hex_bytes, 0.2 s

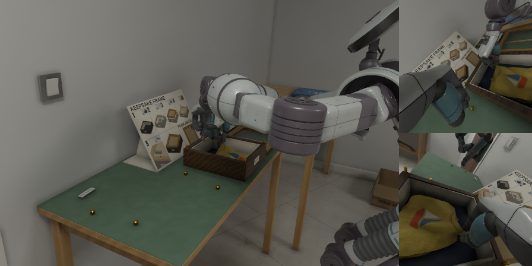R 106 571 1437, 1 100 -1, -83 0 -55, 0, tips 22 45 154, 25 64 155, 9 56 79. L 24 459 1225, -1 100 1, 45 1 -89, 0, tips 30 -54 100, 26 -59 153, 9 -55 93. Base. Camera 637, 1 34 94, 100 -3 0

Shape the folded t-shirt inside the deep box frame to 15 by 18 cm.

7F67F77FD800800800FFF800800800800800800800800800800800800800800800FFF800800800800800800800800800800800800
